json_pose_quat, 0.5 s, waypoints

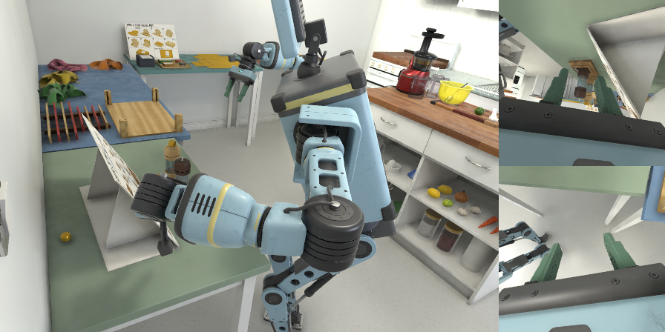R 404 -324 241, 25 42 -87, 86 -51 0, 66. L 373 425 168, 11 -67 -73, 99 16 1, 42. Base. Camera 129 1024 678, 11 -87 -49, -98 -18 11
{"right": {"position": [0.404, -0.324, 0.241], "rotation": [0.126, -0.841, -0.479, -0.218], "gripper": 0.066}, "left": {"position": [0.373, 0.425, 0.168], "rotation": [0.279, 0.605, 0.708, -0.234], "gripper": 0.042}, "base": [0.000, 0.000, 0.000]}

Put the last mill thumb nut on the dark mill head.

{"left": {"position": [0.435, 0.479, 0.136], "rotation": [0.420, 0.342, 0.823, -0.170]}}
